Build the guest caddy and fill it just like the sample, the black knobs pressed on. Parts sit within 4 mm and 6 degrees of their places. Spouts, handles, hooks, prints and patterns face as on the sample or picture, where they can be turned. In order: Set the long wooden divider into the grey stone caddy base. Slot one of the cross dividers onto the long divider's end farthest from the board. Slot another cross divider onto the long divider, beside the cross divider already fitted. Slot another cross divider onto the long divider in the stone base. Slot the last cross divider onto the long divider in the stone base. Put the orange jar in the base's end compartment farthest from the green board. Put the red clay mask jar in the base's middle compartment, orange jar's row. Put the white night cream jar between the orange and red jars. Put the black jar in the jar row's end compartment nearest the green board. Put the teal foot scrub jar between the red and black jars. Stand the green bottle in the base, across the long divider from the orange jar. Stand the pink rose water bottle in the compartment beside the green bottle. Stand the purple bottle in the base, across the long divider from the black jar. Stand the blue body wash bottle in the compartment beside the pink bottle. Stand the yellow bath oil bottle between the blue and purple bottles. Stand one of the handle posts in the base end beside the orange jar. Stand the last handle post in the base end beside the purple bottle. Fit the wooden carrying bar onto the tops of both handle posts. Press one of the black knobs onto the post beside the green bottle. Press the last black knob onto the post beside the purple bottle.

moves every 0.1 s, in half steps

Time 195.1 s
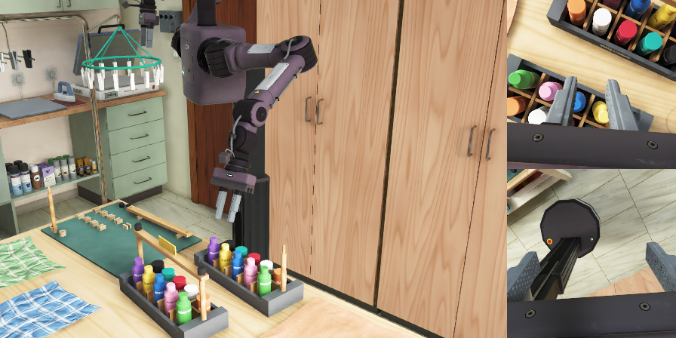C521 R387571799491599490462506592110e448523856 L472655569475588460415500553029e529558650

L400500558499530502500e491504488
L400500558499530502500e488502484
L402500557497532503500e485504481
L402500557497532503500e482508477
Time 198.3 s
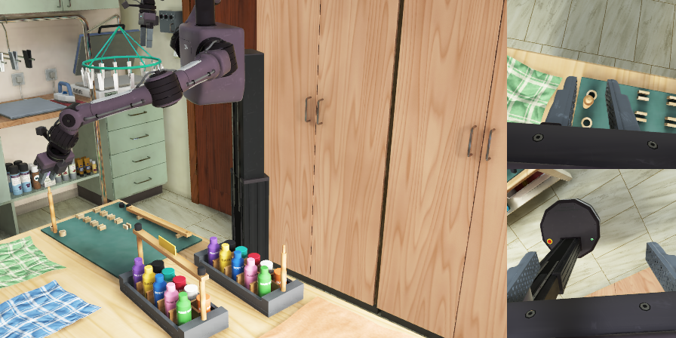C521 R387571799491599490462506592110e449523856 L324660657451579536559500581029e430580631

hold
hold
hold
L502498500
L504498499
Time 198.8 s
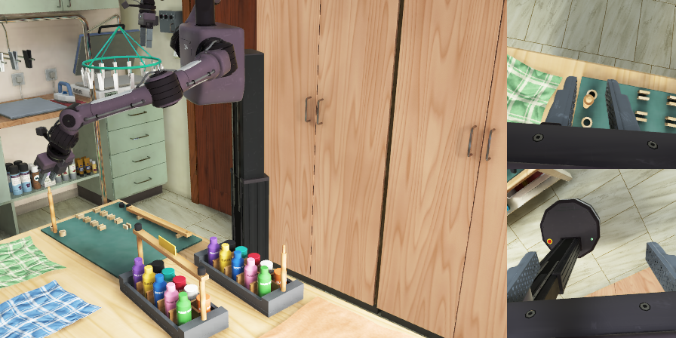C521 R387571799491599490462506592110e449523856 L324660656451579536559500581029e431580631

hold
hold
hold
L502514500
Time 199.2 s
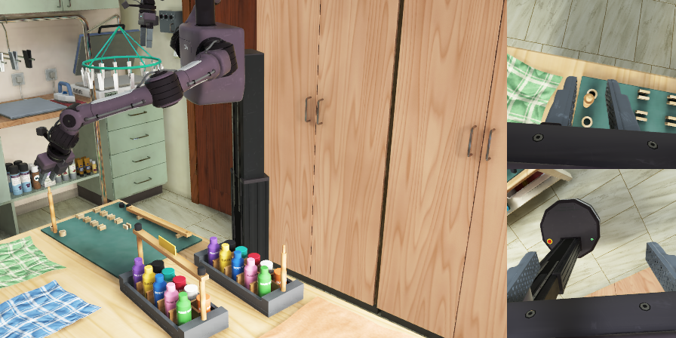C521 R387571799491599490462506592110e449523856 L324661656451579536559500581029e431580631

L502530500
L502542501
L502546501500502502500
L502550501
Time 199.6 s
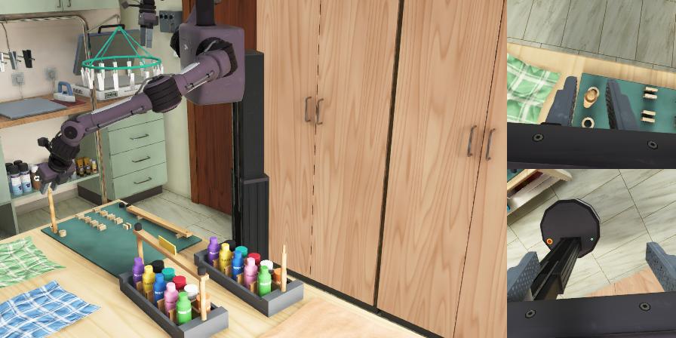C521 R387571799491599490462506592110e449523856 L324670656451579537560500580029e429584633

L504548501
L502538501
L502526500
L502512501
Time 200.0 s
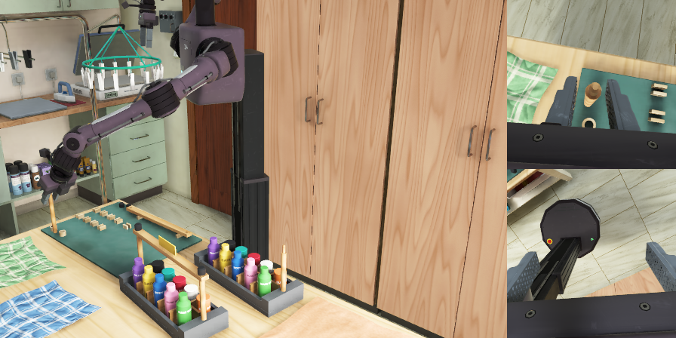C521 R387571799491599490462506592110e449523856 L325678656451579537560500580029e427588635

hold
hold
L502498500500498500471
hold
hold
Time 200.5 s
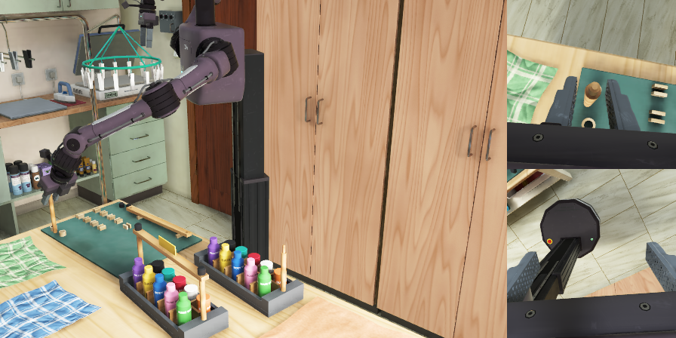C521 R387571799491599490462506592110e449523856 L324679656450579536559500581029e427589636

hold
hold
hold
hold
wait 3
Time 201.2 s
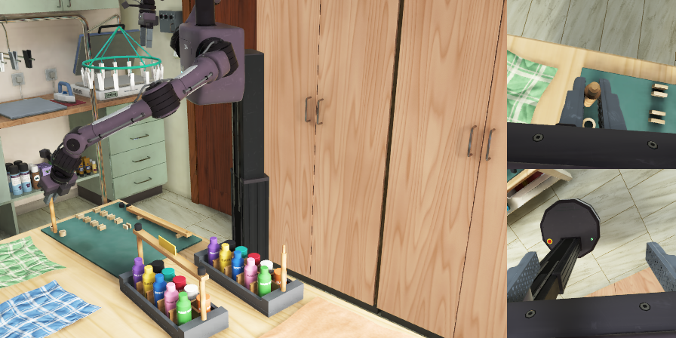C521 R387571799491599490462506592110e449523856 L324679656450579536559500581012e427589636

L502484501
L506472501
L525466492500498500500
L548468485500496500500
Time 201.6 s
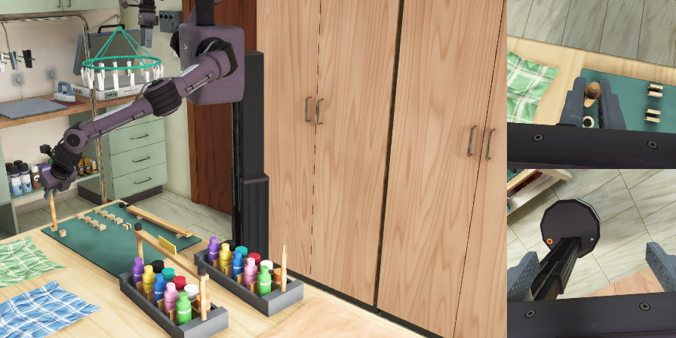C521 R387571799491599490462506592110e449523856 L326674655450579536558500581012e430586633

L572472475500494500500
L591480469500490500500
L601488464500490500500
L601492464502490500500
